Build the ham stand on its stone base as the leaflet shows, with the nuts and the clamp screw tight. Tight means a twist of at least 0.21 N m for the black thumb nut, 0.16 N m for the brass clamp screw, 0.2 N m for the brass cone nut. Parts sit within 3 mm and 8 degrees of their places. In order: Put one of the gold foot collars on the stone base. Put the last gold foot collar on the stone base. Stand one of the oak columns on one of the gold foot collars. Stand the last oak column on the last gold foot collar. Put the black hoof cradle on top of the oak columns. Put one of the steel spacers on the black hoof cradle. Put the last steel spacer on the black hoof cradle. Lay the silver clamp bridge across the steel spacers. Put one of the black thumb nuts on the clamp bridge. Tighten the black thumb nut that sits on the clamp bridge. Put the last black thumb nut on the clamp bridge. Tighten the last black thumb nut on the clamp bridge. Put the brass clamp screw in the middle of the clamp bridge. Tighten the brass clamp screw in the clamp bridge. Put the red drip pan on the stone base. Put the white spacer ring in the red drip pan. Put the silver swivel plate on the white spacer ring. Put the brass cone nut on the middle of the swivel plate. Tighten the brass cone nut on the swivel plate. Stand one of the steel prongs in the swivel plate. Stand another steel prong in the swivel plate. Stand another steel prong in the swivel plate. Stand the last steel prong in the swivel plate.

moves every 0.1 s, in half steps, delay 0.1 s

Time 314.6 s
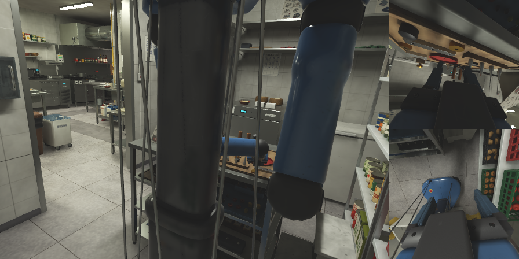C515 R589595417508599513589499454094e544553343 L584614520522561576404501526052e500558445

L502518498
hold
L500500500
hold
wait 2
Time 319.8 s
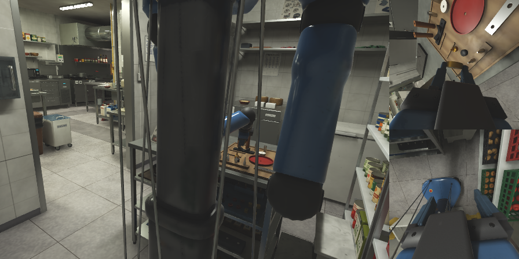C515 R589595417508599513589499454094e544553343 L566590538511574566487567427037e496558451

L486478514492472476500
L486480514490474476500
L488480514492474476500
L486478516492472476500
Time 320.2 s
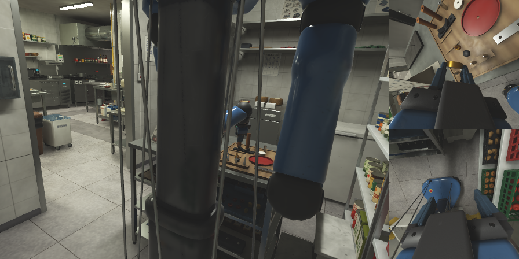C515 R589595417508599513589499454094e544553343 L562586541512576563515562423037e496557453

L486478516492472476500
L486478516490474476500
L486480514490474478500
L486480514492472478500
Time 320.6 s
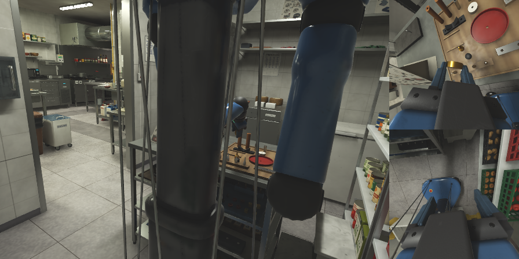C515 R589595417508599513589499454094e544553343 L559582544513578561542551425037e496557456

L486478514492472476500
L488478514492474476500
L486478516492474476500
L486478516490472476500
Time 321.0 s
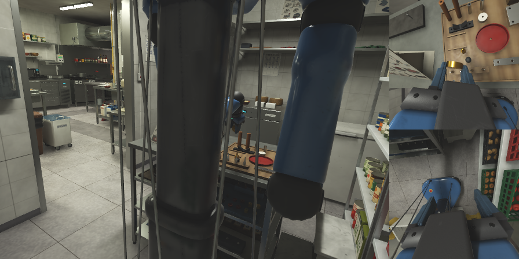C515 R589595417508599513589499454094e544553344 L556577548515579559565537434037e496556458

L486478516490472476500
L486480514492474476500
L486480514492474476500
L486478516490472478500
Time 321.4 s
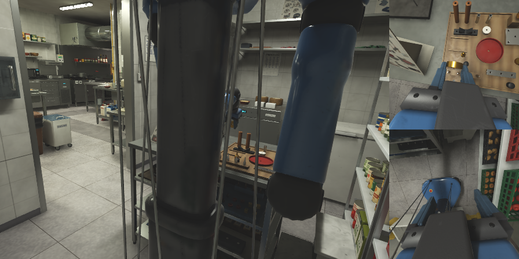C515 R589595417508599513589499454094e544553343 L553573551518580557583519447037e495555461

L486478516490472478500
L486478516490474476500
L486478516490474476500
L486478516490472476500
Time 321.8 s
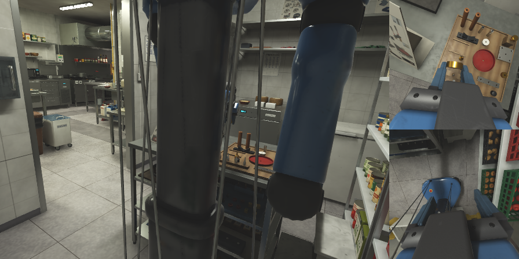C515 R589595417508599513589499454094e544553343 L550568555521581555594500465037e495554464

L486478516490472476500
L486478514490474476500
L486478516490474478500
L486478516490474478500
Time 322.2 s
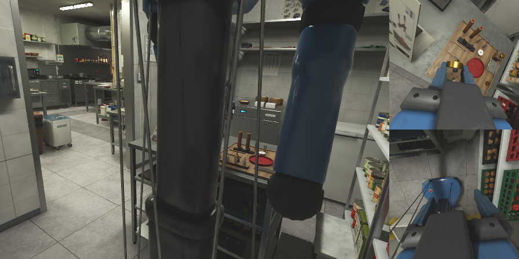C515 R589595417508599513589499454094e544553343 L547564558524581553597480487037e494553467

L486476516490474476500
L486476516490474476500
L484478516488474476500
L486478516488474476500
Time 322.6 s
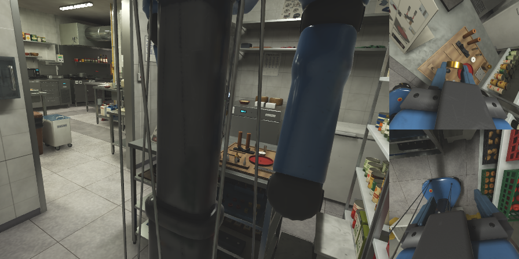C515 R589595417508599513589499454094e544553343 L544559562528581552592462508037e494552471

L486476516488474476500
L486476516488474476500
L484478516488474478500
L486478516488474478500
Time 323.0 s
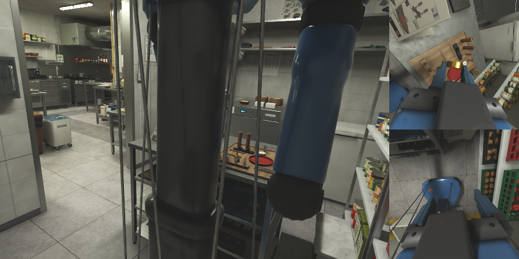C515 R589595417508599513589499454094e544553343 L541554565533580551580448530037e492550475

L486478516488476478500
L490486508494486486500
L496496502
hold
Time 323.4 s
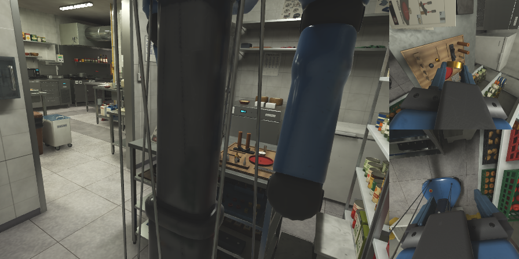C515 R589595417508599513589499454094e544553343 L538550568536578550565440546037e491549478

L500498498500500500500
L500496500498498498500
L494490508494490490500
L486482514490480480500
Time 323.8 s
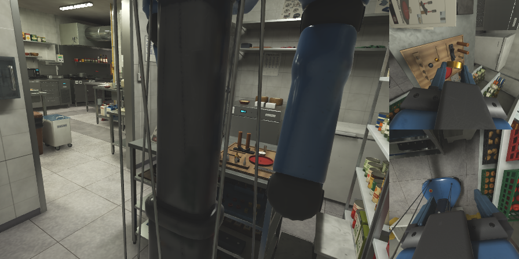C515 R589595417508599513589499454094e544553343 L538550568536578550564440547037e491549478

L484476516486476476500
L484476518486474476500
L484476518486474476500
L484476516486476476500
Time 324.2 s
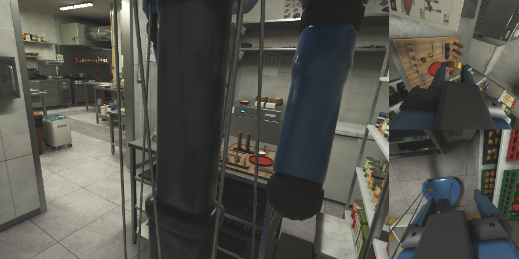C515 R589595417508599513589499454094e544553344 L535546572541577550545436562037e489547481

L484476516486476476500
L484476518484476476500
L484476518484476476500
L482476518484476476500
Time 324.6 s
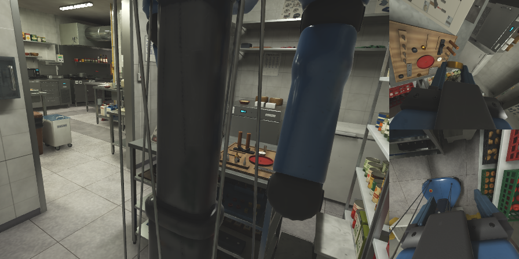C515 R589595417508599513589499454094e544553343 L531541576545574549520438576037e487545485

L484476516484478476500
L484474518484478476500
L484474518484476476500
L482476518484476476500
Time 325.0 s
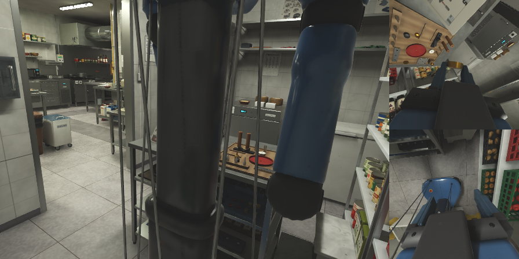C515 R589595417508599513589499454094e544553343 L528535580550571549494447584037e485542489

L482474518484478476500
L482474518482478476500
L482474518482478476500
L482472520484480476500
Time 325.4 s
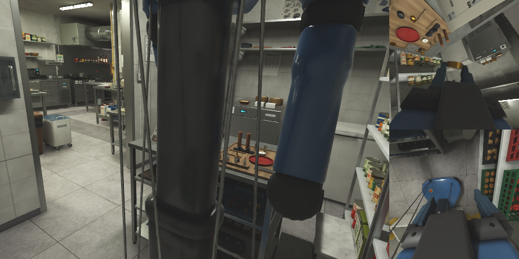C515 R589595417508599513589499454094e544553343 L524530584555568549470461587037e482540493

L482474520482480476500
L482474520482478476500
L482472520482480476500
L484472518482482476500
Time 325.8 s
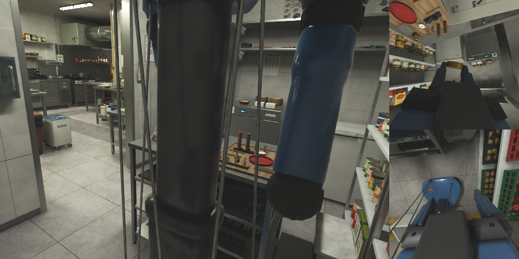C515 R589595417508599513589499454094e544553343 L520524588559564549450481585037e479536497

L486476516486484480500
L488484512490488486500
L494490506494494494500
L498496500498498498500
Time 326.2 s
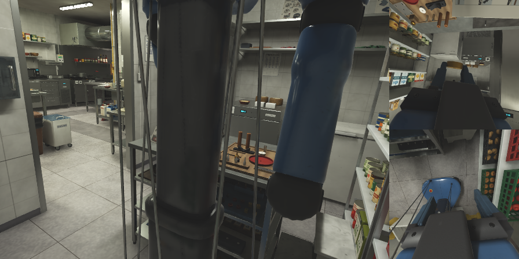C515 R589595417508599513589499454094e544553343 L516520592563560550439498579037e476534500

hold
hold
hold
B500502499
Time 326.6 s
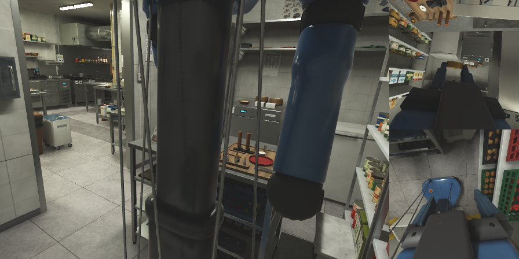C515 R589595417508599513589499454094e544553343 L516519592563560550438500579037e476533500

B500505498
B500510497
B500514496
B500517495
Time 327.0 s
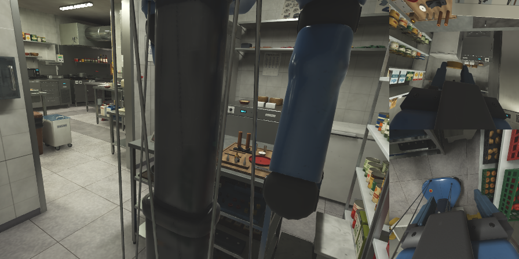C515 R587595418508599513588499453094e542553344 L516519593563560549439499579037e475533502

B500520493
B500525492
B500528491
B500531490
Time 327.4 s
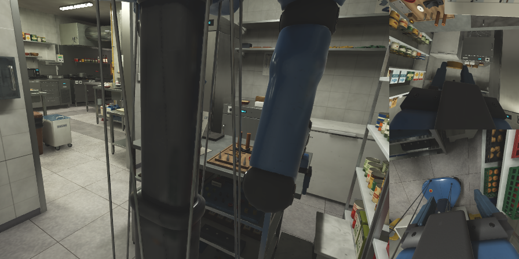C515 R579595422508599512587499451094e533553349 L511519598564560548441499580037e469533507

B500534489
B500538488
B501541487
B501543486
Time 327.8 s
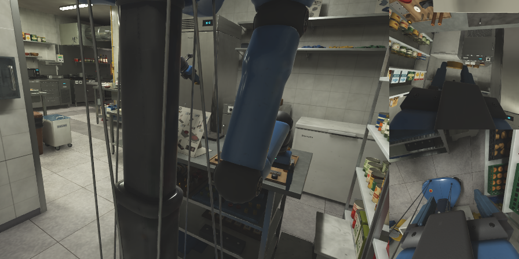C515 R567595428508599512586499448094e519553356 L506519607566560545444499583037e461533516

B500546485
B500548484
B501550483
B501552483
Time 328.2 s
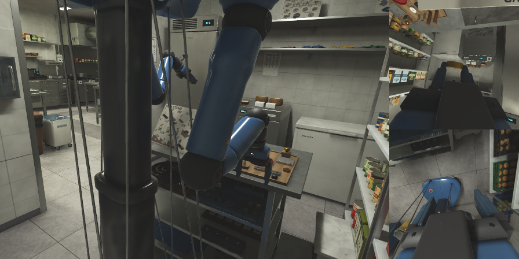C515 R552595436509599512583499444094e501553366 L499519618568560542447499585037e450533529

B500555483
B501556482
B501557481
B501557481
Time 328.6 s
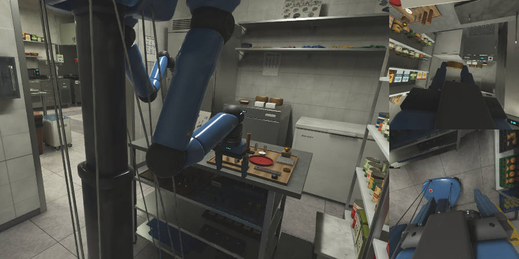C515 R534594447510599511580499440094e479553380 L491519631570560538452499588037e437533545

B500558481
B501558481
B501559481
B501559481
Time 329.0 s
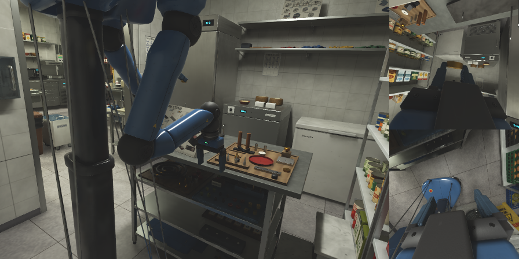C515 R516595459510599511576499435094e457553395 L484519646572560534458499591037e425533563

B500559481
B500558482
B501557482
B501555482
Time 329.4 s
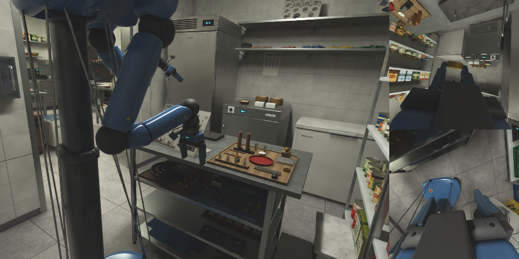C515 R498594473511599510572499431094e436553413 L476519661574560530463500593037e414533582

B501554482
B500553483
B500551483
B501548484
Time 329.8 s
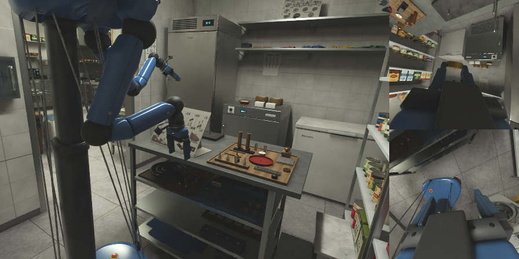C515 R483595486511599509569499427094e417553430 L471520675576560526468500595037e404533600

B501547485
B500544486
B500542486
B500538487
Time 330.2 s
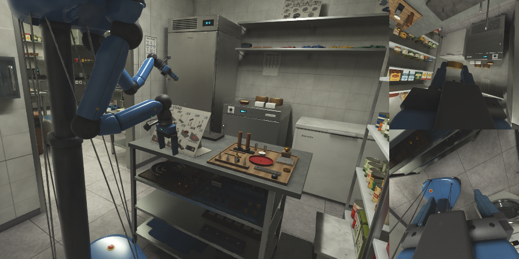C515 R470594499512599509565499424094e402553445 L468520688577560522472500596037e397533616

B500535489
B500532490
B501529491
B500526491
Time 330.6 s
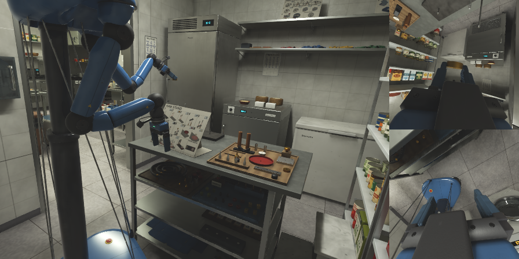C515 R461594508512599508562499422094e391553457 L465519697578560520476500597037e392533628

B500522493
B500518494
B500514495
B500510496
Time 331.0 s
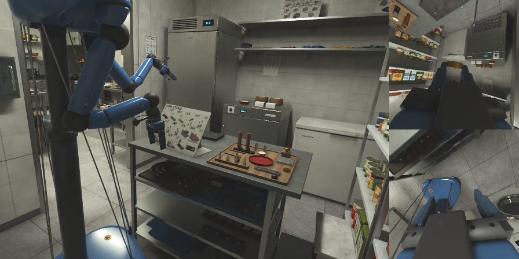C515 R456594514512599508561499421094e384553465 L464520703578560518478500597037e389533636

B500506498
hold
hold
hold
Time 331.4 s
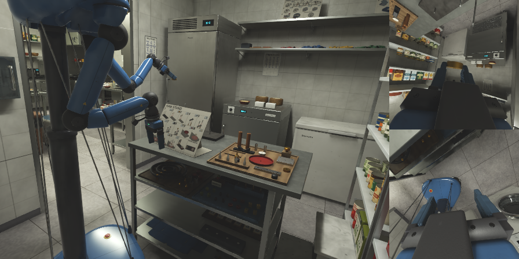C515 R454594515512599508560499420094e382553468 L464520704578560518478500598037e388533638

hold
hold
hold
hold
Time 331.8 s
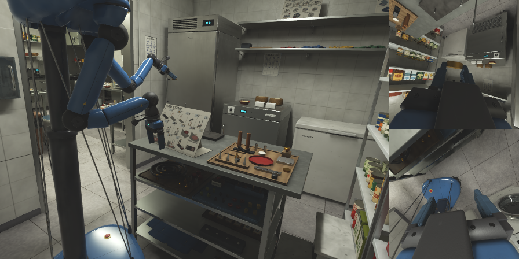C515 R455595515512599508560499420094e382553468 L464519704578560518478499598037e388533638

hold
hold
hold
hold
hold
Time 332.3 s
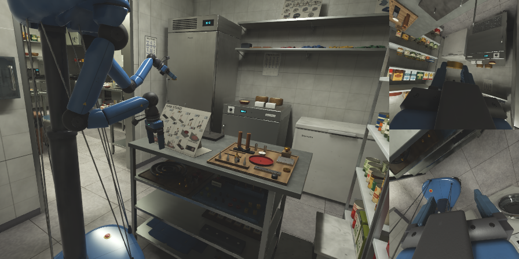C515 R455595515512599508560499420094e382553468 L464519704578560518478499598037e388533638

L500498498
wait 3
L494498492
L490498486
L492498488
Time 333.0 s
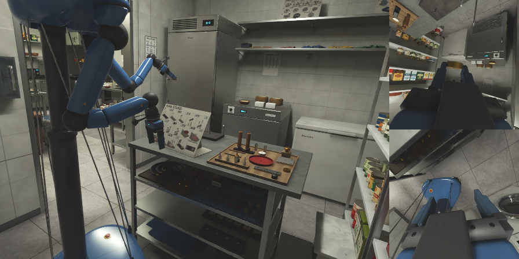C515 R455595515512599508560499420094e382553468 L463519703578560518478500598037e388534638

L496498496498502500500
hold
L500500500500500500500
hold
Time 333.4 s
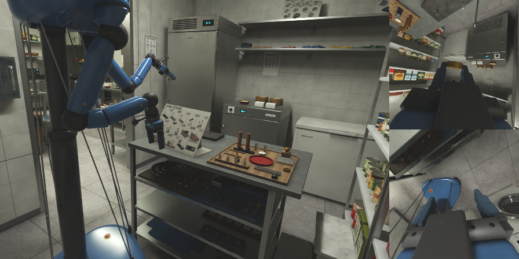C515 R454595515512599508560499420094e382553468 L462519702578560517479500598037e387534638

hold
R500506498e500506500 L500504498e500506500
R500516500e500516500 L500514500e500516500
R498526500e500528500 L498526500e500528500
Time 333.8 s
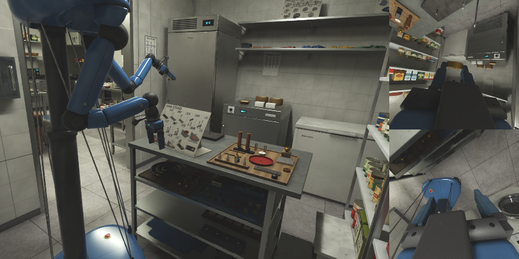C515 R455595515512599508560499420094e382554468 L463520702578560517479500598037e387535637

R500536500e500538500 L498536500e500538500
R500546500e498542500 L500546500e498544498
R500552500e498540498 L500550500e498546496
R500546500e498540498 L500546500e500544498
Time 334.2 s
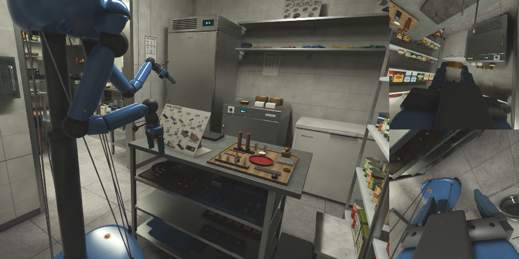C515 R455603515512599508560499420094e382561468 L462528702578560517479500598037e387543637

R500542500e500540500 L500542498e500542498
R500538500e500540500 L500536498e500540500
R500538498e500540500 L500538500e500540500
R500540498e500540500 L500540500e500540500
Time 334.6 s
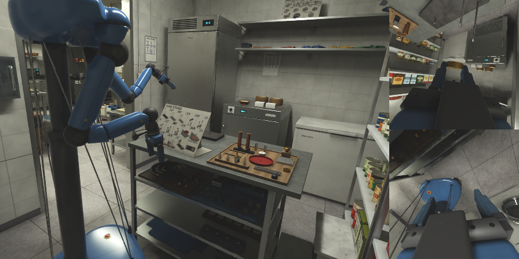C515 R455613515512599508560499420094e381570467 L462538702578560517479500598037e387552637

R500538500e500540500 L498538500e500540500
R500538500e500540500 L498536500e500540500
R500540500e500540500 L500538500e500540500
R498540500e500540500 L500538498e500540500
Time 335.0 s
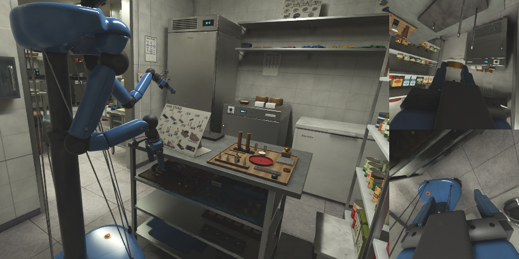C515 R455622515512599508560499420094e381579468 L462547702578560517479500598037e387561637

R498538500e500540500 L500538498e500540500
R500538500e500540500 L500538500e500540500
R500538500e500540500 L500538500e500540500
R500538500e500540500 L500536500e500540500
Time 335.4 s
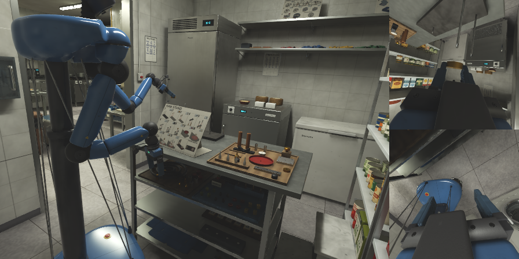C515 R454631515512599508560499420094e381588467 L463556702578560517479500598037e387570637

R500538498e500540500 L498536500e500540500
R500534498e500542502 L498534498e502538502
R500524500e502540502 L500524498e502532504
R500514500e502524500 L500510500e502518504
